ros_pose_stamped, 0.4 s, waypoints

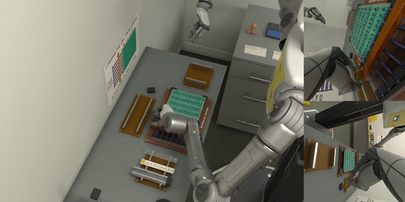R 513 -426 211, 48 43 -76, -67 74 0, 3, tips 16 37 135, 17 65 136, 7 47 80, -11 43 71. L 575 32 72, 64 -5 -77, 6 100 -2, 20, tips 14 -25 134, 17 -75 136, 7 -48 74, -11 -43 68. Base. Camera 318 1043 1465, 17 -62 -77, -96 -28 1
right_pose: {position: {x: 0.5127, y: -0.4258, z: 0.2113}, orientation: {x: -0.337, y: 0.877, z: 0.121, w: 0.321}}
right_gripper: {position: 0.0030}
right_thumb: {thumb_x: 0.0162, thumb_y: 0.0368, thumb_z: 0.1347}
right_index: {index_x: 0.0173, index_y: 0.0646, index_z: 0.1358}
right_middle: {middle_x: 0.0065, middle_y: 0.0474, middle_z: 0.0799}
right_ring: {ring_x: -0.0107, ring_y: 0.0433, ring_z: 0.0709}
left_pose: {position: {x: 0.5747, y: 0.0318, z: 0.0719}, orientation: {x: 0.025, y: 0.940, z: -0.018, w: 0.339}}
left_gripper: {position: 0.0196}
left_thumb: {thumb_x: 0.0144, thumb_y: -0.0255, thumb_z: 0.1342}
left_index: {index_x: 0.0165, index_y: -0.0746, index_z: 0.1356}
left_middle: {middle_x: 0.0069, middle_y: -0.0478, middle_z: 0.0741}
left_ring: {ring_x: -0.0107, ring_y: -0.0433, ring_z: 0.0677}
base: {forward: 0.0000, left: 0.0000, turn_left: 0.000}

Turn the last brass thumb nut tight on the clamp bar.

right_pose: {position: {x: 0.5129, y: -0.4257, z: 0.2113}, orientation: {x: -0.337, y: 0.877, z: 0.121, w: 0.321}}
right_gripper: {position: 0.0031}
right_thumb: {thumb_x: 0.0161, thumb_y: 0.0370, thumb_z: 0.1347}
right_index: {index_x: 0.0168, index_y: 0.0646, index_z: 0.1360}
right_middle: {middle_x: 0.0065, middle_y: 0.0473, middle_z: 0.0794}
right_ring: {ring_x: -0.0107, ring_y: 0.0433, ring_z: 0.0703}
left_pose: {position: {x: 0.5757, y: 0.0322, z: 0.0719}, orientation: {x: 0.025, y: 0.971, z: -0.012, w: 0.236}}
left_gripper: {position: 0.0187}
left_thumb: {thumb_x: 0.0144, thumb_y: -0.0264, thumb_z: 0.1344}
left_index: {index_x: 0.0163, index_y: -0.0745, index_z: 0.1356}
left_middle: {middle_x: 0.0069, middle_y: -0.0477, middle_z: 0.0768}
left_ring: {ring_x: -0.0107, ring_y: -0.0435, ring_z: 0.0707}
base: {forward: 0.0001, left: 0.0000, turn_left: 0.000}
